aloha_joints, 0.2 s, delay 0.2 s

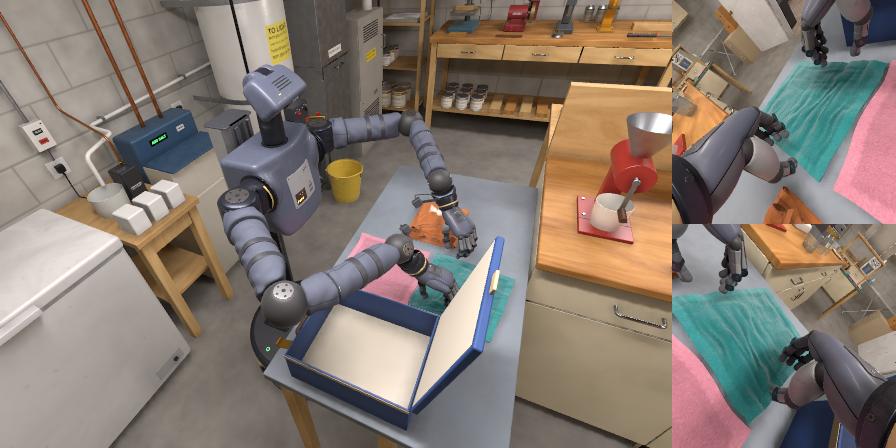R joints 85 41 -94 104 54 -59 56, 585 -110 62, 2 1 -100, 95 31 2, 40, tips 15 19 124, 21 73 125, 4 75 125, -13 73 122, -28 74 110. L joints 90 39 -100 99 68 -46 35, 591 87 61, 2 -2 -100, -82 57 -3, 36, tips 16 -24 124, 21 -74 125, 4 -76 125, -13 -74 122, -27 -77 110. Torso joints 609. Base. Camera 659 -750 854, -38 66 -64, 90 43 -9
[1.577, 0.679, -1.751, 1.720, 1.182, -0.803, 0.613, 0.38, 0.016, -0.024, 0.124, 0.021, -0.074, 0.125, 0.004, -0.076, 0.125, -0.013, -0.074, 0.122, -0.027, -0.077, 0.110, 1.490, 0.715, -1.637, 1.822, 0.941, -1.032, 0.975, 0.42, 0.015, 0.019, 0.124, 0.021, 0.073, 0.125, 0.004, 0.075, 0.125, -0.013, 0.073, 0.122, -0.028, 0.074, 0.110, 0.609, 0.000, 0.000, 0.000]

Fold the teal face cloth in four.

[1.651, 0.642, -1.718, 1.701, 1.164, -0.962, 0.808, 0.45, 0.015, -0.017, 0.124, 0.021, -0.075, 0.126, 0.004, -0.076, 0.126, -0.013, -0.077, 0.122, -0.028, -0.078, 0.110, 1.564, 0.672, -1.600, 1.758, 1.033, -1.122, 0.974, 0.45, 0.015, 0.017, 0.125, 0.021, 0.076, 0.126, 0.004, 0.076, 0.126, -0.013, 0.077, 0.122, -0.028, 0.078, 0.110, 0.610, 0.000, 0.000, 0.000]
